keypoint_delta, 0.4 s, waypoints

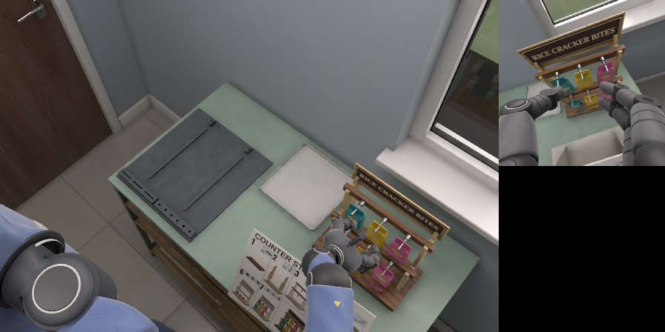R 241 1244 542, 51 68 52, 50 26 -82, 60, tips 0 -41 177, 15 41 178, -15 41 178. Base. Camera 1620, -4 85 53, 100 4 0

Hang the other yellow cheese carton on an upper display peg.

R469459468497500503501502495t500500500i500500500m500500500 B500500500
